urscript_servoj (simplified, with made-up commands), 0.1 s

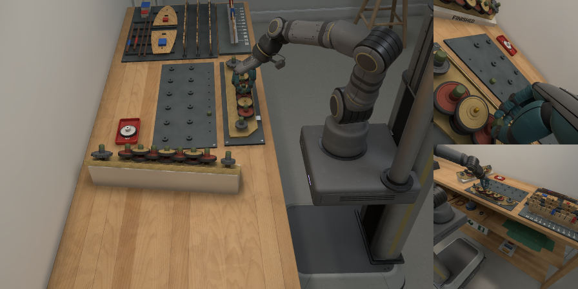R joints 83 -29 40 133 57 54 -72, 364 -115 889, 0 0 -100, 100 2 0, 8, tips 12 28 105, 21 49 106, 6 49 105. Torso joints 384. Base. Camera 427 983 1673, 2 -73 -68, -100 0 -4
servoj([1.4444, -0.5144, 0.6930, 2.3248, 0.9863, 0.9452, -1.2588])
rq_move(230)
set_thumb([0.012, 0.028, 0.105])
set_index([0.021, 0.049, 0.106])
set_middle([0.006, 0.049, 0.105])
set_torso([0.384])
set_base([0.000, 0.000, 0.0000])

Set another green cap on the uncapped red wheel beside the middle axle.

servoj([1.4434, -0.5073, 0.6945, 2.3325, 0.9893, 0.9337, -1.2679])
rq_move(255)
set_thumb([0.013, 0.036, 0.103])
set_index([0.020, 0.045, 0.104])
set_middle([0.005, 0.046, 0.104])
